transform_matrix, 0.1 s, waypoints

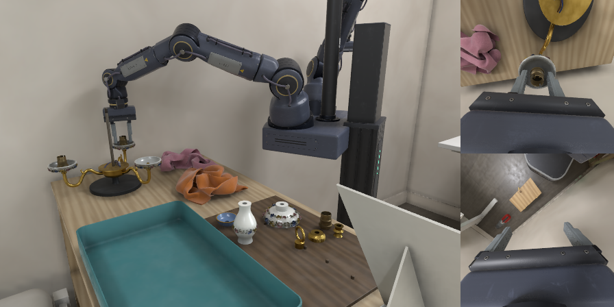R 43 -440 346, 0 0 -100, 87 50 0, 110. L 605 440 129, 0 0 -100, 64 76 0, 41. Base. Camera -373 1233 430, 51 -81 -29, -85 -53 -2
right matrix: -0.500 0.866 0.000 0.043 0.866 0.500 0.000 -0.440 0.000 0.000 -1.000 0.346; gripper: 0.110
left matrix: -0.764 0.645 0.000 0.605 0.645 0.764 -0.003 0.440 -0.002 -0.002 -1.000 0.129; gripper: 0.041
base: 0.000 0.000 0.000

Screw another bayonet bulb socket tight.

right matrix: -0.503 0.864 -0.001 0.043 0.864 0.503 0.001 -0.440 0.001 0.000 -1.000 0.346
left matrix: -0.971 -0.240 -0.003 0.606 -0.240 0.971 -0.002 0.440 0.003 -0.002 -1.000 0.129
